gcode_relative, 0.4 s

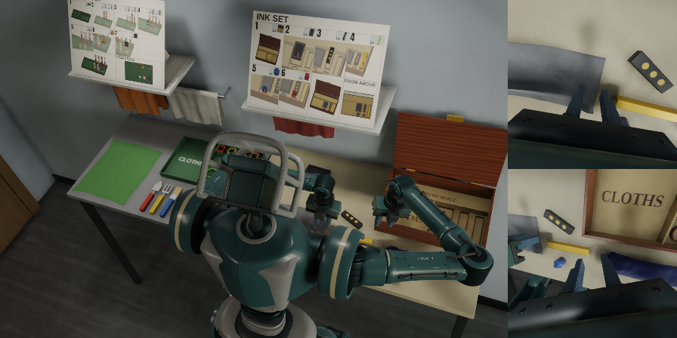R 384 -246 111, 0 21 -98, 34 -92 -20, 31. L 376 -38 33, 0 6 -100, 0 -100 -6, 29. Base. Camera -568 -419 1512, 56 36 -75, 39 -91 -15

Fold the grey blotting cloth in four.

T2 G91 G1 X1.2 Y-1.3 Z-12.6
